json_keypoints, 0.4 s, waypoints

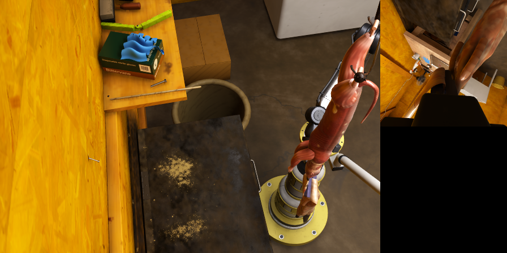R 203 328 338, 22 80 -55, -89 -6 -44, 3. Camera 558 756 1516, -2 -53 -85, -99 14 -6
{"arm": {"points": [176.2, 232.1, 403.8, 213.0, 329.1, 342.6, 192.6, 327.8, 332.5]}}

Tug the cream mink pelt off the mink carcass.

{"arm": {"points": [176.6, 224.7, 392.1, 213.9, 335.3, 355.8, 191.6, 320.2, 317.3]}}
